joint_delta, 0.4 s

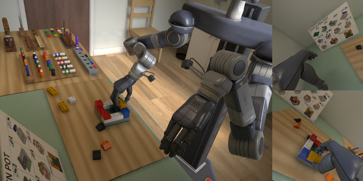R joints 76 60 -105 131 23 -85 70, 395 -227 82, 2 1 -100, 97 -25 2, 26, tips 15 27 124, 24 68 125, 6 68 125, -10 43 56, -22 42 51. L joints 20 66 -28 96 27 -116 22, 547 187 288, 0 0 -100, -100 0 0, 96, tips 15 12 123, 21 -106 124, 4 -106 125, -13 -107 122, -28 -104 102. Torso joints 514. Base. Camera 962 393 718, -61 -57 -55, -74 66 12

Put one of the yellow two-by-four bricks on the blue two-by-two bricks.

R517491475503474514510485t503525492i498487496m500489496r500500500l501499501 B500500500
